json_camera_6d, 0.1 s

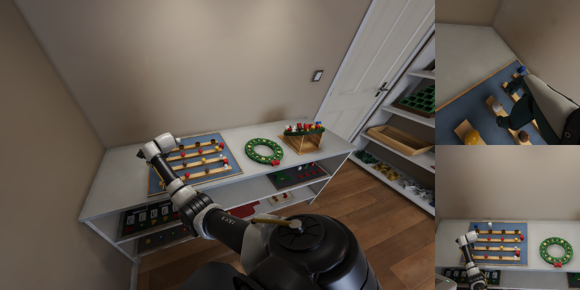R -292 96 780, -2 78 62, -60 -51 62, 58, tips 15 10 124, 24 83 125, 6 84 125, -10 40 66, -22 39 59. Base. Camera 1473, 2 -78 -62
{"arm": {"position": [-0.292, 0.096, 0.780], "rotation": [-0.802, 0.361, -0.476, -0.597, -0.509, 0.620], "gripper": 0.058, "thumb": [0.015, 0.010, 0.124], "index": [0.024, 0.083, 0.125], "middle": [0.006, 0.084, 0.125], "ring": [-0.010, 0.040, 0.066], "little": [-0.022, 0.039, 0.059]}, "base": [0.000, 0.000, 0.000]}

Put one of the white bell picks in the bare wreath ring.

{"arm": {"position": [-0.292, 0.097, 0.781], "rotation": [-0.802, 0.361, -0.476, -0.597, -0.510, 0.619], "gripper": 0.058, "thumb": [0.015, 0.010, 0.124], "index": [0.024, 0.083, 0.125], "middle": [0.006, 0.084, 0.125], "ring": [-0.010, 0.040, 0.066], "little": [-0.021, 0.039, 0.059]}, "base": [0.000, 0.000, 0.000]}
